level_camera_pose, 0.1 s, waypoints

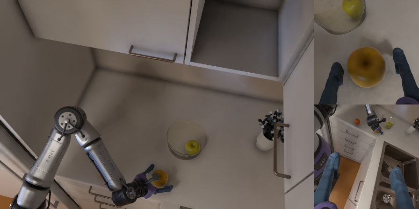R -198 777 -171, 16 59 79, 99 -12 -11, 100. L 14 1100 382, 60 62 51, 65 0 -76, 100. Camera 1136, 0 83 56, 100 0 0
R450694207516559579599488489100 L503775346560562551565500424100

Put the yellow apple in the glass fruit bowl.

L504776346560562550564500423100
